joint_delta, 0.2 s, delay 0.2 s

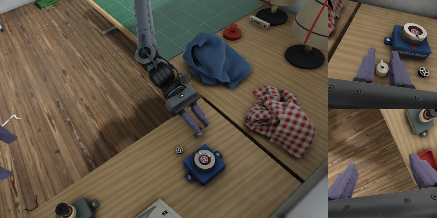R joints 80 13 -101 71 -63 2 -141, 535 -8 955, -1 23 -97, 95 31 7, 94. L joints -23 9 3 90 29 -8 -158, 402 475 821, 75 54 -38, 59 -81 0, 28. Torso joints 537. Base. Camera 772 414 1408, -60 -7 -79, 1 100 -10

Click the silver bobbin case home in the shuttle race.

R501501500501499500501500 L483556501591444287532512 T499 B500500500
